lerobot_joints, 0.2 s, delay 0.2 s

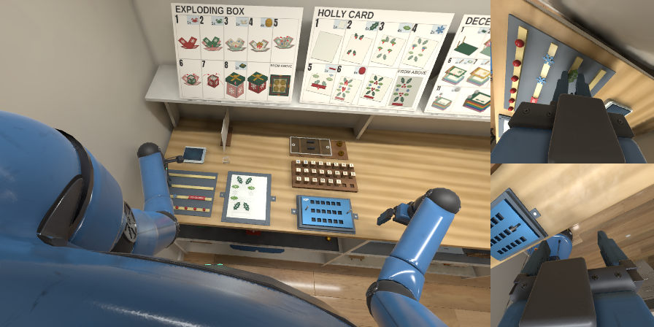R joints 19 18 79 0 -97 -19, 521 -367 117, 0 0 -100, 0 -100 0, 94. L joints 44 13 71 0 -84 81, 387 515 32, 0 0 -100, 82 57 0, 18. Torso joints 814. Base. Head 23 58. Camera 94 27 919, 49 21 -85, 39 -92 0
{"right_j1.pos": 19.0, "right_j2.pos": 17.9, "right_j3.pos": 79.1, "right_j4.pos": 0.0, "right_j5.pos": -97.1, "right_j6.pos": -19.0, "right_grip.pos": 100, "left_j1.pos": 44.3, "left_j2.pos": 12.7, "left_j3.pos": 71.2, "left_j4.pos": 0.0, "left_j5.pos": -83.8, "left_j6.pos": 80.6, "left_grip.pos": 19, "t1.pos": 813.6, "forward.pos": 0.0, "left.pos": 0.0, "turn_left.pos": 0.0, "pan.pos": 22.8, "tilt.pos": 58.0}

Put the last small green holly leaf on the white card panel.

{"right_j1.pos": 19.0, "right_j2.pos": 17.9, "right_j3.pos": 79.1, "right_j4.pos": 0.0, "right_j5.pos": -97.0, "right_j6.pos": -19.0, "right_grip.pos": 100, "left_j1.pos": 35.6, "left_j2.pos": 6.8, "left_j3.pos": 81.7, "left_j4.pos": -0.1, "left_j5.pos": -88.4, "left_j6.pos": 89.2, "left_grip.pos": 0, "t1.pos": 813.6, "forward.pos": -0.1, "left.pos": 0.0, "turn_left.pos": 0.0, "pan.pos": 22.8, "tilt.pos": 57.9}
